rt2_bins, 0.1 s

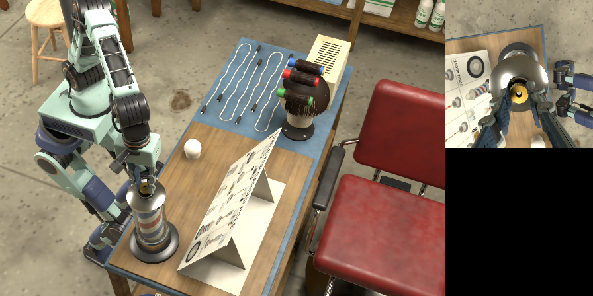R 422 -339 310, 0 0 -100, -99 -12 0, 25. Base. Camera 900 -1014 1446, -23 59 -77, 93 38 1

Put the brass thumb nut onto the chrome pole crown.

0 128 128 128 128 127 87 211 128 128 128
